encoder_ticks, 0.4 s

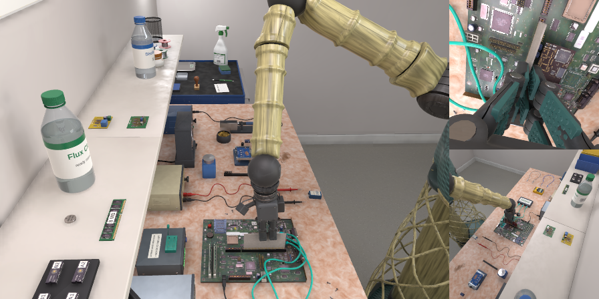R joints 142 54 -1 119 111 39 -105, 541 -461 85, -6 10 -99, -73 -69 -2, 2. Torso joints 767. Camera 1145 -94 839, -62 -56 -55, -68 74 2
3661,2657,2035,3401,3306,2489,854,2,767

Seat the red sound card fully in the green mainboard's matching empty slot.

3662,2663,2033,3400,3309,2494,847,0,767
